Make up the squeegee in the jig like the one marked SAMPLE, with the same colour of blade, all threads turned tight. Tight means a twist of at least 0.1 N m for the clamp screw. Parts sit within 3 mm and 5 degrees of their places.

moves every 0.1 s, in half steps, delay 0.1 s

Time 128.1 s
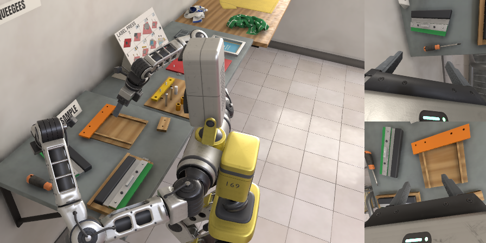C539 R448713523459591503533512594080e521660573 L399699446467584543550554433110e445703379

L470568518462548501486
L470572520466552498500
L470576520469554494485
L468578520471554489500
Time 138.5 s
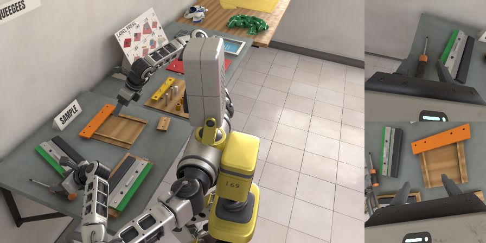C539 R448713523459591503533512594080e521660573 L402739450425559531538500592054e456711362

L498538500
L500530500
L502524500
L502524500
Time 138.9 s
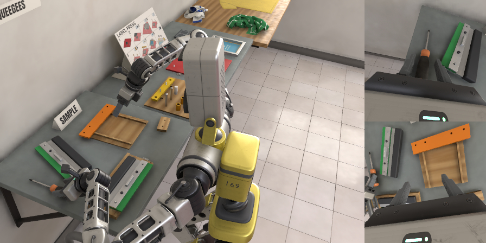C539 R448713523459591503533512594080e521660573 L402747450426559532539500592050e457715362

L500520500
L500512500
hold
hold
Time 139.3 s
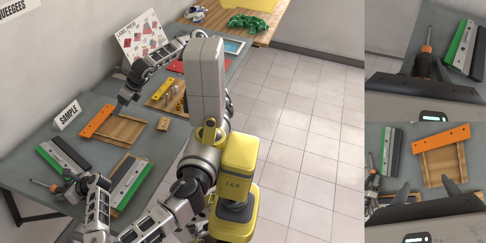C539 R448713523459591503533512594080e521660573 L402751450426559532539500592050e457716362

L500500500500500500460
L500500500500500500460
L500500500500500500465
hold
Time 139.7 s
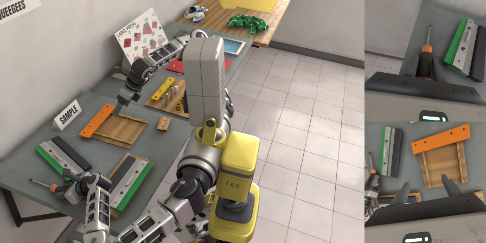C539 R448713523459591503533512594080e521660573 L402751450426559532539500592033e457716362

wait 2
L502478502e496484500
L506454501502498496500
L512432503505498493500
L519420506509496489500
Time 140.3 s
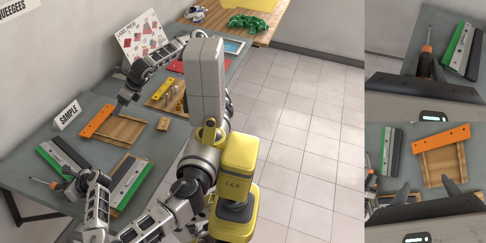C539 R448713523459591503533512594080e521660573 L402746450426560532539499592033e457713362

L536420512515488476500
L553428520525480461500
L565438524530476450500
L574446527532474446500e479468525
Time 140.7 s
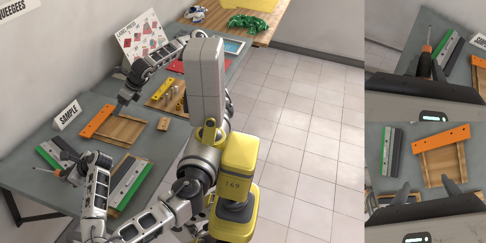C539 R448713523459591503533512594080e521660573 L410729453435569534528480594033e454707364

Re500500500 L578448527530470444500e480466531
L580448527525468443500e478468535
L580450527523466443500
L578452527519464441500
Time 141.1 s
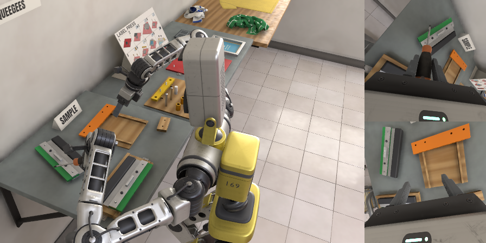C539 R448713523459591503533512594080e521660573 L427717459460583539493455589033e449700371

L578454527517464440500
L578456529515464440500
L580462527511464440500
L580468527507464441500
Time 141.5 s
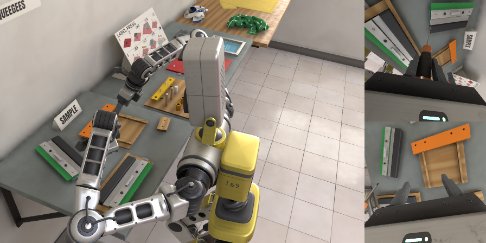C539 R448713523459591503533512594080e521660573 L445707464488590543450457575033e445694379

L574474525503464441500
L567482524501466443500
L559494519500472452500
L546508515498480464500
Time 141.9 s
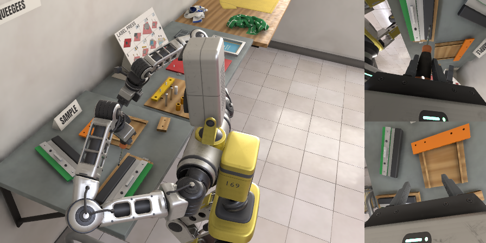C539 R448713523459591503533512594080e521660573 L462701470516587546418485556033e444692384

L527520509498490482500
L511526505
L502518500
hold
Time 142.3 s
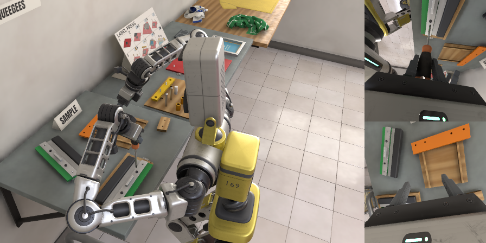C539 R448713523459591503533512594080e521660573 L469705472526584547412500548033e443694384

L498500500500500500500
hold
hold
hold
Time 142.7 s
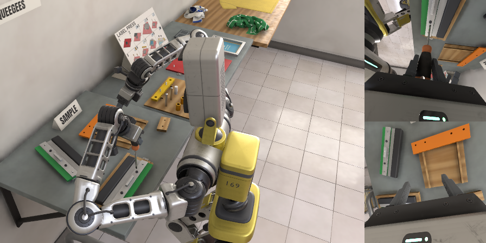C539 R448713523459591503533512594080e521660573 L468705472526584547412500548033e443695384

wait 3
L502506500
L502514500
L502516500
L500512500
hold
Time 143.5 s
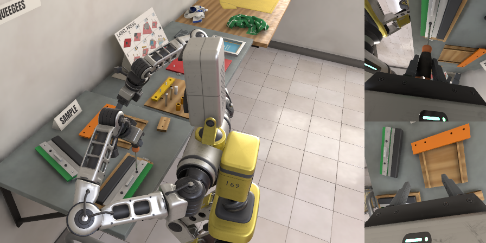C539 R448713523459591503533512594080e521660573 L469708472526584547412500548033e443696383

hold
hold
L502502502
hold
L500506500
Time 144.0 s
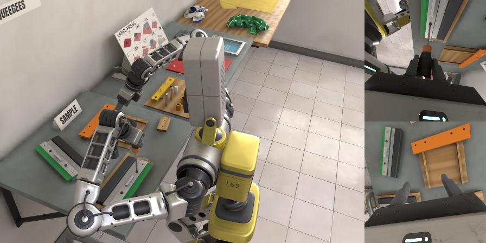C539 R448713523459591503533512594080e521660573 L469709472526584547412500548033e443696383

L500506500
L500504500
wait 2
L500504500500508500500
L500504500500516500500
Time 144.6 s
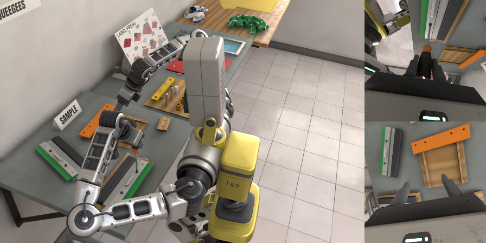C539 R448713523459591503533512594080e521660573 L469710472526584547412500548033e443697383

R500500500 L500504500500518500500
L500504500500516500500
L500504500500516500500
L500504500500518500500
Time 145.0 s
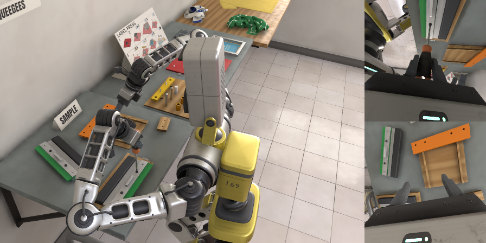C539 R448713523459591503533512594080e521660573 L469710472531584544419500558033e442698385

L502504500500524500500
L502504500500530500500
L500504500500532500500
L500504500500532500500
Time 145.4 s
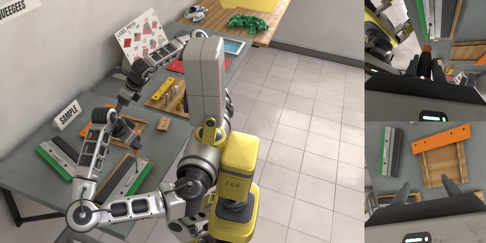C539 R448713523459591503533512594080e521660573 L469710472539584537431500572033e441699389

L500504500500532500500
L500504500500532500500
L502504500502534502500
L502504500502534502500
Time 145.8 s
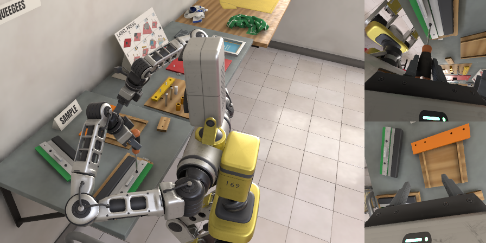C539 R448713523459591503533512594080e521660573 L469710472547584527449500586033e440700395

L500504500500534500500
L500504500500534500500e497494523
L502504500502534500500e498482520
L502504500502536502500e500476514
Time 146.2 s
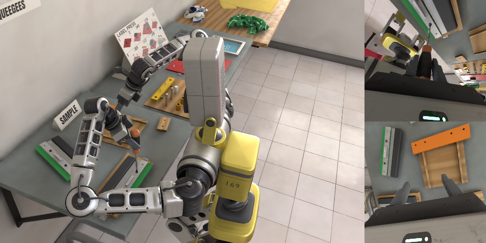C539 R448713523459591503533512594080e521660573 L469710472552584515471501596033e439700401

L502504500502536502500e500474518
R500500500 L500504500502534500500e500478520
L500504500502522500500
hold
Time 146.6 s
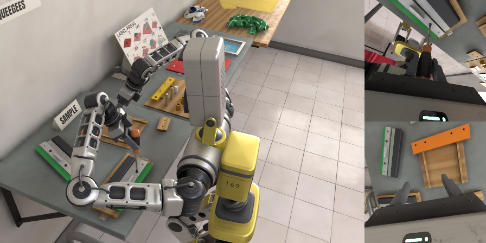C539 R448713523459591503533512594080e521660573 L469710471554584503494500600033e439694404

hold
L500504502502498502500
L500504502502490500500
L500504502502484500500
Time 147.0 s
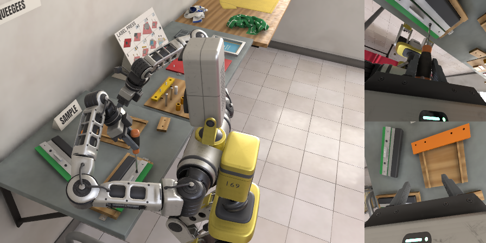C539 R448713523459591503533512594080e521660573 L469710471554584502496500600033e439694405

L500502502502484500500
L500498502502490500500
L500494502
L500486502
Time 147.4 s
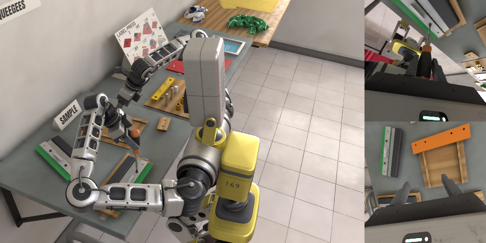C539 R448713523459591503533512594080e521660573 L469710471554584508486500599033e439694402

L500480500500498500500
L497484494500492500500
L495488489500486500500
L494488483500478500500
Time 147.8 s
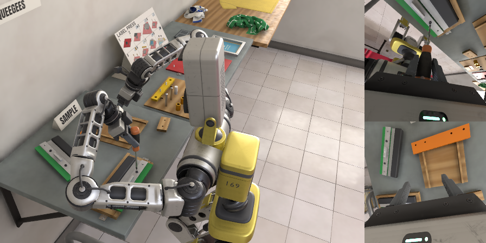C539 R448713523459591503533512594080e521660573 L469706471553584509483500599033e439692401

L491488477500472500500
L489490475500468500500
L487492475500466500500
L487494475500466500500
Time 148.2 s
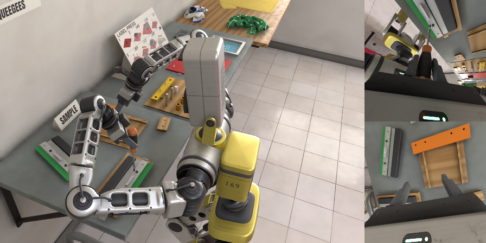C539 R448713523459591503533512594080e521660573 L467704466550584520463500593033e441691391

L487496473500466500500
L487498473500466500500
L489498473500466500500
L489498473498468500500
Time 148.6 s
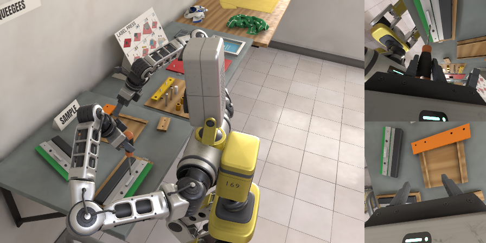C539 R448713523459591503533512594080e521660573 L464703461543584533440499580033e446691379

L487498473500468500500
L487498475500466500500
L487500475500466500500
L487504473500466500500
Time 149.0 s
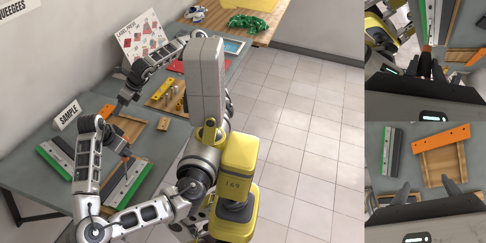C539 R448713523459591503533512594080e521660573 L461703455533584543421499562033e452691369

L489506473500466498500
L489506475500470500500
L489508479500474500500
L492508483500480500500
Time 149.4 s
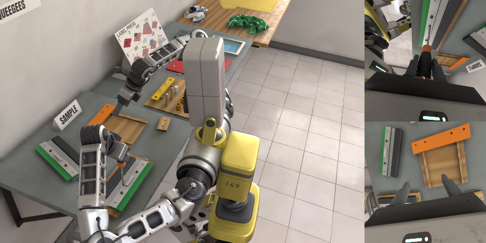C539 R448713523459591503533512594080e521660573 L459704449521584550408500540033e459693360

L495506489500486500500
hold
hold
L500500500
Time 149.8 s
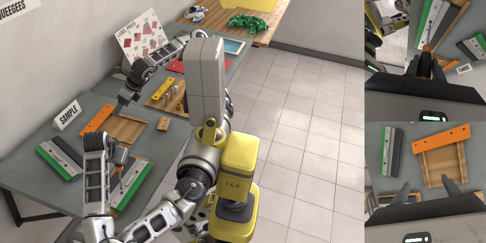C539 R448713523459591503533512594080e521660573 L457705447515584552404500529033e462694356

hold
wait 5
L500506500
L500512502
L500514500500498500500
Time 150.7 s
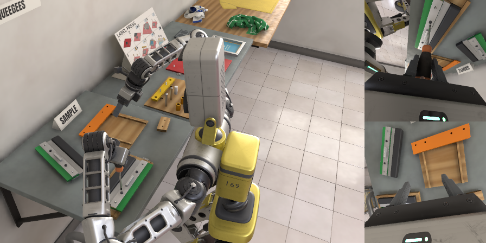C539 R448713523459591503533512594080e521660573 L457706447516584552404500529033e462694356

L500512500
L500506500
L500502500
hold
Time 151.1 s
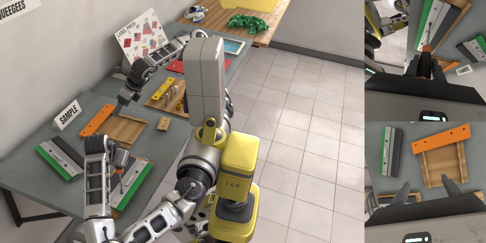C539 R448713523459591503533512594080e521660573 L458709447515584552404500529033e463695355

hold
L500500500
L500502500
L500506500
L500508498
hold
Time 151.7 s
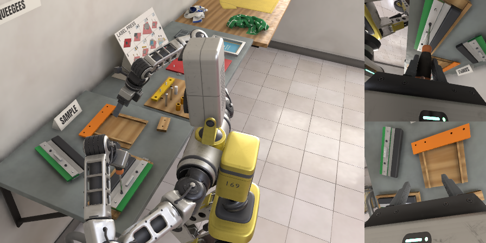C539 R448713523459591503533512594080e521660573 L458709447515584552404500529033e463695355

L500502500
hold
hold
L500502500500512500500
